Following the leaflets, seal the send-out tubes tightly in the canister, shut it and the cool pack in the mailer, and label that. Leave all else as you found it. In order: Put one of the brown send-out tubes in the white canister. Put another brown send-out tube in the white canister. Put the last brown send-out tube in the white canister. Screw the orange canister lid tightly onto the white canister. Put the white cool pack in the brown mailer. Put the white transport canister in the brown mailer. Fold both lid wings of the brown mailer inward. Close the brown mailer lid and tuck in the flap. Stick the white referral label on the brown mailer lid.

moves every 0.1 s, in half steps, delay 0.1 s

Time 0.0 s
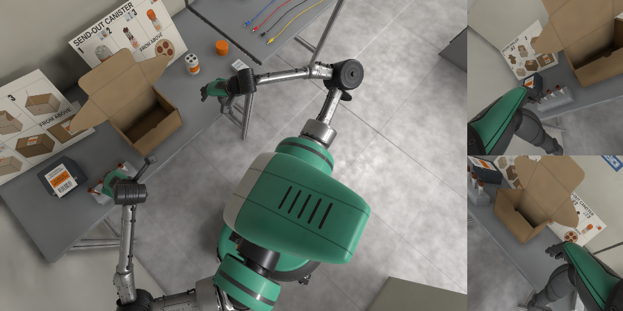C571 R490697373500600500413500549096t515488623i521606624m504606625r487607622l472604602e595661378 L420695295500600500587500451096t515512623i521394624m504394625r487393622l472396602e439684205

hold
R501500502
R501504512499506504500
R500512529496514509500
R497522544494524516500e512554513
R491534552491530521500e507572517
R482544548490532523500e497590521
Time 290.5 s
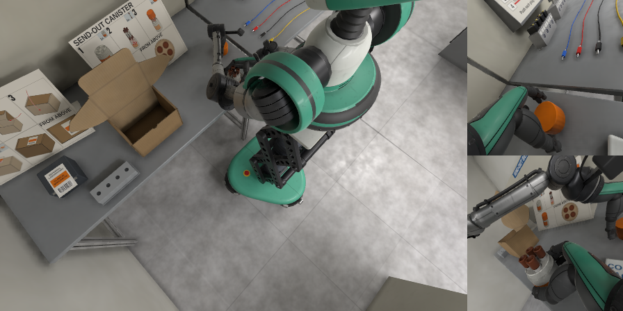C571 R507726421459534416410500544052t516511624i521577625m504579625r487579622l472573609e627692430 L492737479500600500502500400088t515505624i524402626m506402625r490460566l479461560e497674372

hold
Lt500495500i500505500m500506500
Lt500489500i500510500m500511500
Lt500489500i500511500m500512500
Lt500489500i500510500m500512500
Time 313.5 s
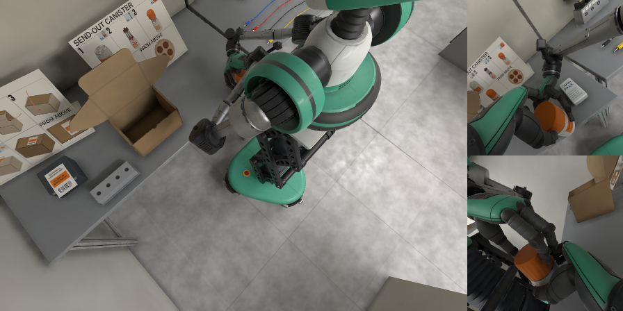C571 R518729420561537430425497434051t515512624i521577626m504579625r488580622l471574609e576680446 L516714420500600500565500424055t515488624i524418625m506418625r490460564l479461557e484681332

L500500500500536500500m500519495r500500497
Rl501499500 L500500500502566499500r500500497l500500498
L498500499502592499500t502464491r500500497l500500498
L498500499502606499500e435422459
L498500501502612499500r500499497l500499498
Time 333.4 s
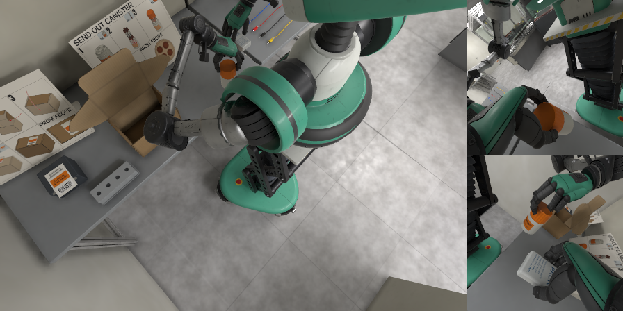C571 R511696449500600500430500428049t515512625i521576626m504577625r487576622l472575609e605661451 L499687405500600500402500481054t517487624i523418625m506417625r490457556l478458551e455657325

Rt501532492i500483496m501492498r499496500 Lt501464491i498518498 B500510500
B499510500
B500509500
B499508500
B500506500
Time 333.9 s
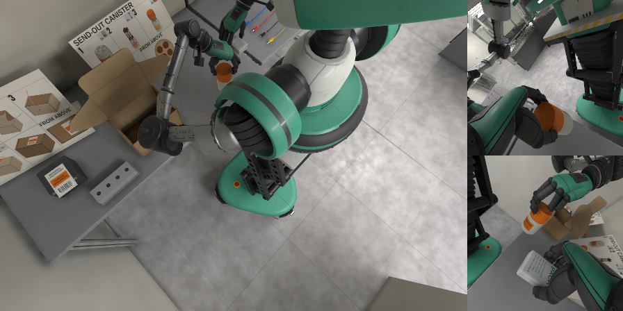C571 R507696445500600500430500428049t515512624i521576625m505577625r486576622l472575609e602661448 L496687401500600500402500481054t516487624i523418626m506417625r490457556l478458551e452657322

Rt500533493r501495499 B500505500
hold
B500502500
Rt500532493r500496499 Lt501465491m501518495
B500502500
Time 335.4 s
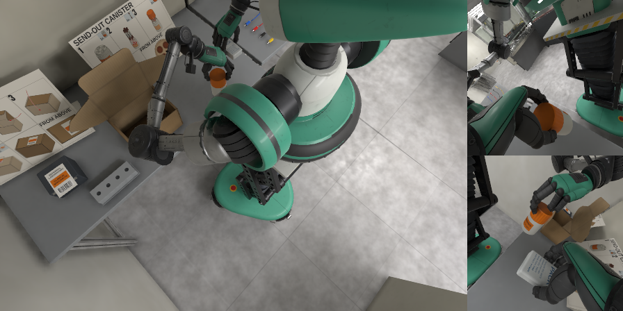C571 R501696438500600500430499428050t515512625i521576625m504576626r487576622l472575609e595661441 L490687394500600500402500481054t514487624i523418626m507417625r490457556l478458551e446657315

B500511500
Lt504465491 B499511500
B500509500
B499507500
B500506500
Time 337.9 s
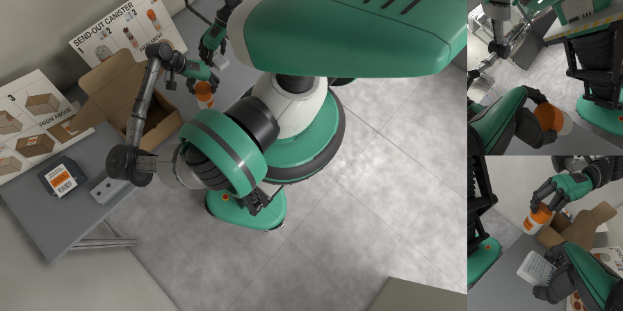C571 R488696424500600500430500428049t515512624i521577625m504577626r487576622l472575609e583661426 L477687380500600500402500481054t515487624i523418626m507417625r490457556l478458551e433657300

B500509500
B500508500
Rt499531493 B499506500
B500505500
Rt499530494
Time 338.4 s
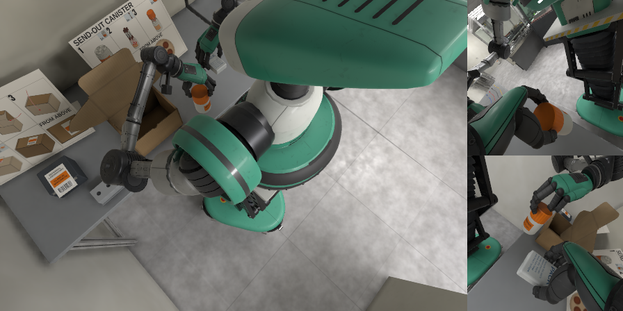C571 R486696421500600500430500428049t515512624i521576625m504577626r487576622l472575609e580661424 L474687377500600500402500481054t515487624i523418626m507417625r490457556l478458551e430657297

hold
B499501500
B500502500
B500503500
B500504500
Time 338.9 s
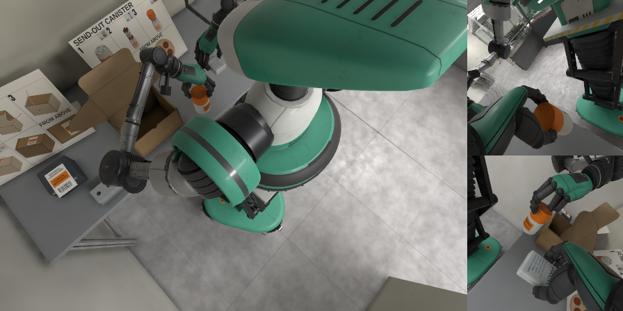C571 R485696420500600500430499428050t515512625i521576625m504576626r487576622l472575609e579661423 L474687376500600500402500481054t515487624i523418626m507417625r490457556l478458551e430657297

Lt505465491i497519497 B499507500
Rt499531493 B500508500
B500509500
B500509500
B499510500
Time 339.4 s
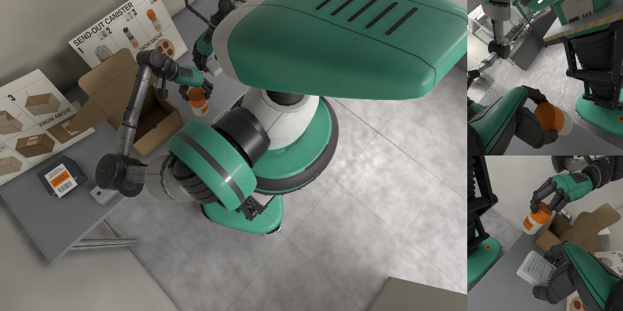C571 R483696418500600500430500428049t515512624i521576625m504576626r487576622l472575609e578661421 L471687374500600500402500481055t517487624i523418626m507417625r490457556l478458551e428657295

Rt499532493 Lt501465491 B499511500
B499511500
B500511500
B500511500
B500511500
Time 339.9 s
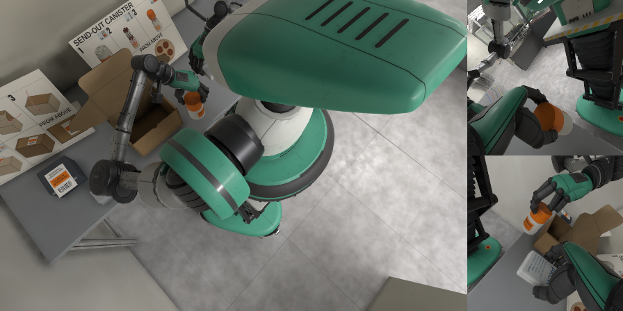C571 R479696413500600500430500428049t515512624i521576625m504576626r487576622l472575609e573661416 L468687369500600500402500481054t516487624i523418626m507417625r490457556l478458551e424657290

B499509500
B499508500
B499507500
B500506500
hold
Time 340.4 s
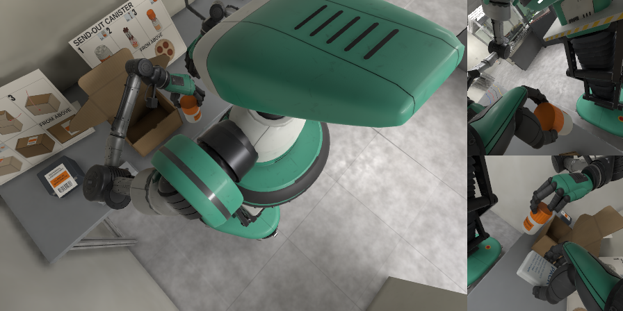C571 R477696410500600500430500428049t515512624i521576625m504576626r487576622l472575609e571661413 L465687366500600500402500481054t516487624i523418626m507417625r490457556l478458551e421657287

B500502500
hold
B500502500
B500503500
B500505500
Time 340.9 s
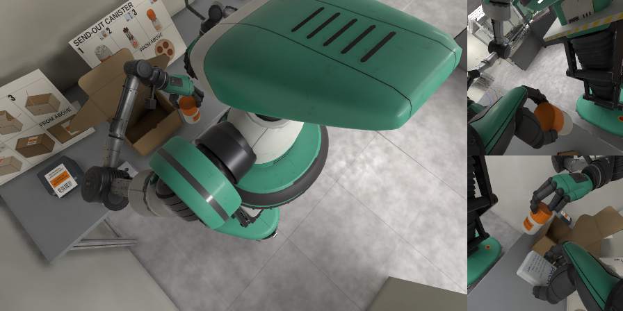C571 R476696409500600500430499428049t515512624i521576625m504576626r487576622l472575609e570661412 L464687366500600500402500481054t516487624i523418626m507417625r490457556l478458551e420657286

B500506500
B500508500
B499509500
B499510500
Lt501465491i497518497 B500510501
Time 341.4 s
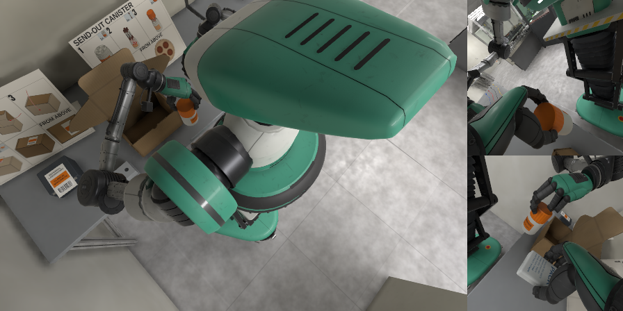C571 R473696407500600500430500428049t515512624i521576625m504576626r487576622l472575609e568661409 L462687363500600500402500481054t516487624i523418626m507417625r490457556l478458551e418657283

B500511500
B499511500
B499511500
B500510501
B500510500
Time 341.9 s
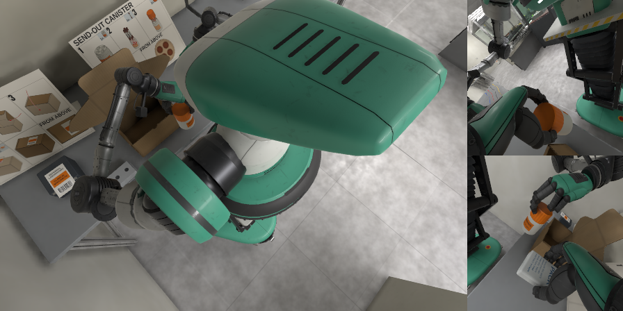C571 R470696402500600500430500428049t515512624i521576625m504576626r487576622l472575609e564661405 L458687359500600500402500481054t515487624i523418625m507417625r490457556l478458551e414657279

B499509500
B499508500
B500507500
B500506500
hold
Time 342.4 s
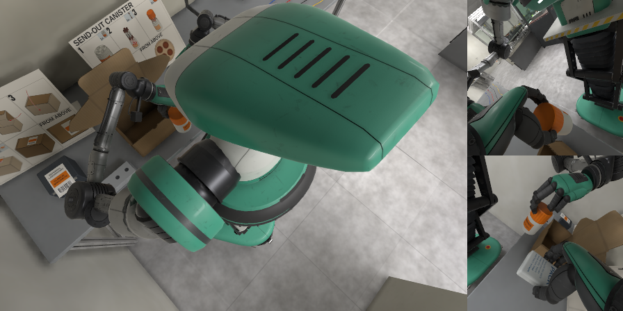C571 R467696399500600500430500428049t515512624i521576625m504576626r487576622l472575609e561661402 L455687355500600500402500481054t515487624i523418625m507417625r490457556l478458551e412657276

B500501500
B500501500
B500502500
B500504500
B500506500
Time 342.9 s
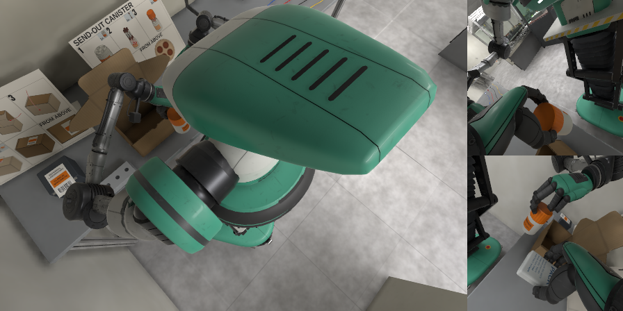C571 R467696399500600500430499428049t515512624i521576625m504576626r487576622l472575609e561661402 L455687355500600500402500481054t515487624i523418625m507417625r490457556l478458551e411657275

B500507500
B500508500
B499510500
B499511500
B499511500
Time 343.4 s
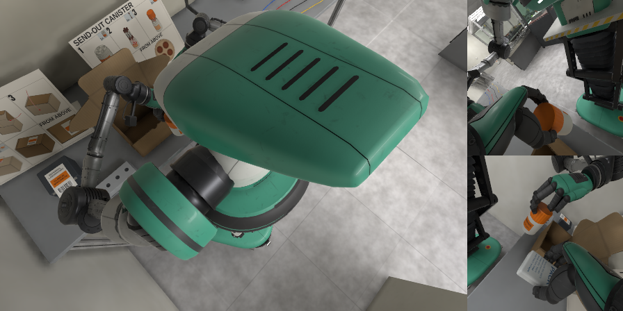C571 R464696396500600500430499428049t515512624i521576625m504576626r487576622l472575609e558661398 L452687352500600500402500481054t515487624i523418625m507417625r490457556l478458551e408657272

B500511500
B499511500
B500510500
Lt504465491 B500509500
B500508500
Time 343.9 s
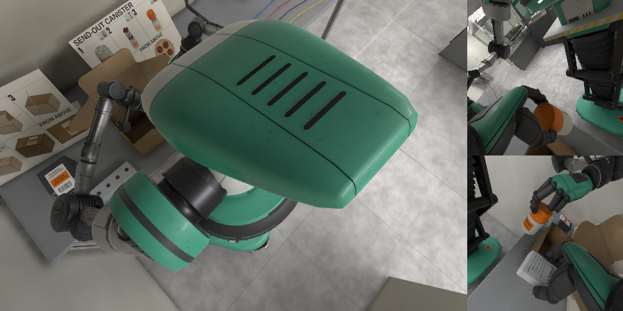C571 R460696391500600500430500428049t515512624i521576625m504576626r487576622l472575609e554661394 L448687348500600500402500481054t515487624i523418625m507417625r490457556l478458551e405657268

B499507500
B500505500
B500503500
hold
hold
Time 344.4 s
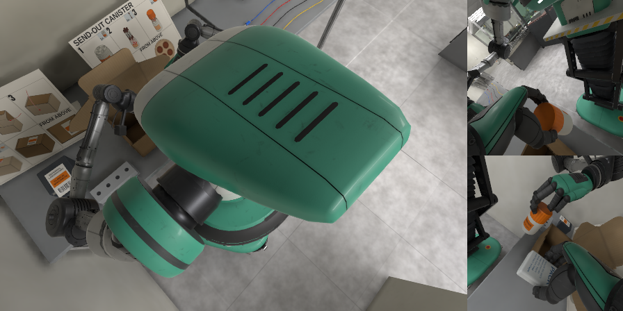C571 R458696389500600500430500428049t515512624i521576625m504576626r487576622l472575609e553661393 L446687346500600500402500481054t516487624i523418625m507417625r490457556l478458551e403657266

hold
Rt498532493m500492498
hold
hold
R485500490 L492494494500492500500
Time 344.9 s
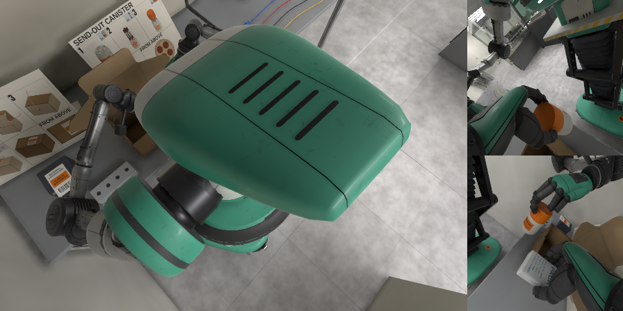C571 R458696390500600500430500428049t515512624i521576625m504576626r487576622l472575609e553661393 L447687346500600500402500481054t516487624i523418625m507417625r490457556l478458551e403657266

R463502479 L480488487500480500500
R436504463 L463482479500466500500
R412504449500498500500 L451478472500456500500
R396502439 L446476467500452500500
R392496436 L446476467500452500500
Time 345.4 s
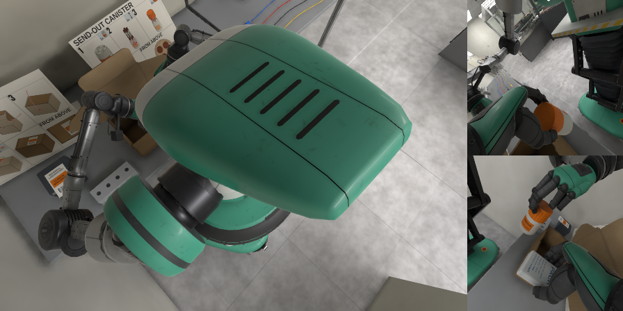C571 R444697382500600499431499428049t515512624i521576625m504576626r487576622l472575609e536665391 L439683341500600500409500458054t516487624i523418625m507417625r490457556l478458551e401654253

R392490436 L455480473500460500500
R392488438 L468484482500470500500
R398494443501498502500 L485490490500482500500
R409506448 L493494496
R434522464 L499498498
